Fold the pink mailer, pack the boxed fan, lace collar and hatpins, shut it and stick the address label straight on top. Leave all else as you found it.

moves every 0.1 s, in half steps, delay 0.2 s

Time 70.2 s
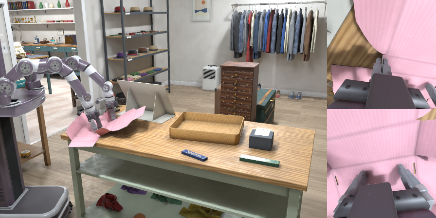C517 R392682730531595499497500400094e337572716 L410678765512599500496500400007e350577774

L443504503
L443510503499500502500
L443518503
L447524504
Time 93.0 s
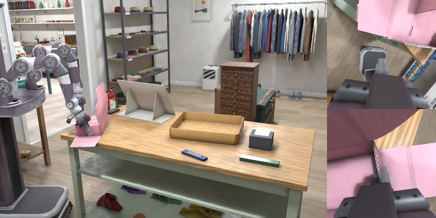C517 R386682706544590500500500400006e338565702 L344680791508591458499458409000e324560809

L539498448498502499500
L551498479
L565498503
L571500505
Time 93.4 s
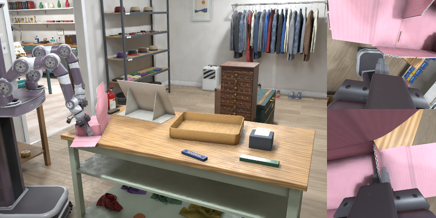C517 R386682706544590500500500400006e338565702 L352680779507591459499459409000e328561800

L571500490499500502500
L565500468500502506500
L556502453502504509500
L539506440506506510500
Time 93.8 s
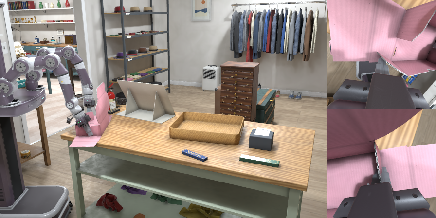C517 R386682706544590499499499400006e338565702 L366680779506591458499458409000e335564799

L524506434508506510500
L503506426509506513500
L486504428509504513500
L468502433507504512500
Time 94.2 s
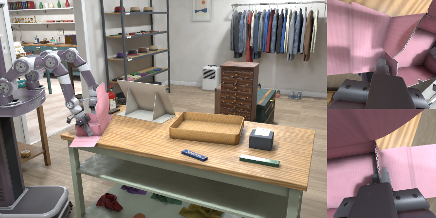C517 R386682706544590499500499400006e338565702 L373682767496592462498462408000e341567790

L457500445504504509500
L466500466
L489496489
L525480513498498493500
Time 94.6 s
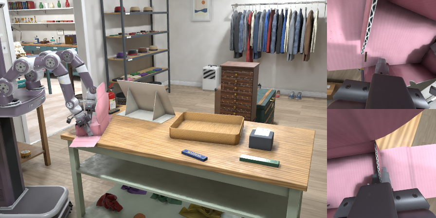C517 R386682706544590500500500400006e338565702 L367682754488594467498467406000e342567779

L552462529499494487500
L547442531497494487500
L528426526496496491500
L511418520496498493500
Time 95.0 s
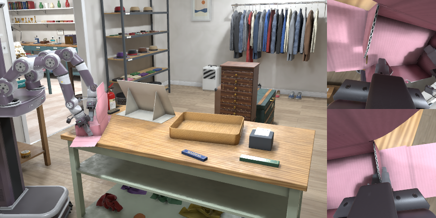C517 R385682706544590500500500400006e338565702 L372679756493594466499466406000e341564780

L503420521495498495500
L491452547493492496500
L486484575488484499500
L482504590485480500500
